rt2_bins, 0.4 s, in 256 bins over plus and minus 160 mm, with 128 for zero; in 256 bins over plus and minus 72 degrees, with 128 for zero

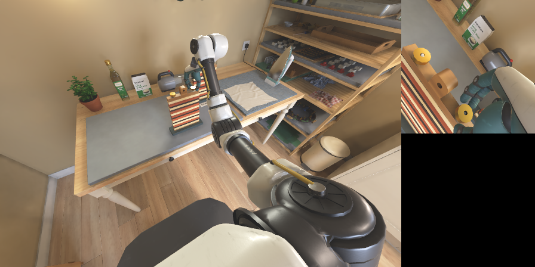R 625 -303 293, -1 -2 -100, 92 40 -1, 30, tips 15 24 125, 24 70 126, 6 69 125, -10 40 64, -21 39 57. Base. Head -29 49. Camera 80 -42 666, 55 -31 -78, -48 -88 2

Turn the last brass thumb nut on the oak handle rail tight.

0 128 128 128 128 128 158 209 128 133 128 128 122 128 128 124 128 128 128 129 128 128 130 128 128 128 128 128
